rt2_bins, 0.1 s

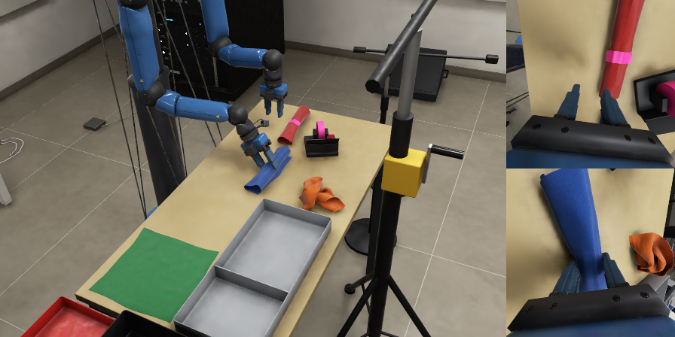R 489 -144 30, 52 0 -85, 85 0 52, 43. L 399 89 107, -1 0 -100, 100 0 -1, 40. Base. Camera 1190 -1476 1165, -40 69 -60, 89 46 -6

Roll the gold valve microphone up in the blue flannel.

0 127 128 129 129 138 128 155 128 128 128 128 128 128 146 128 128 128
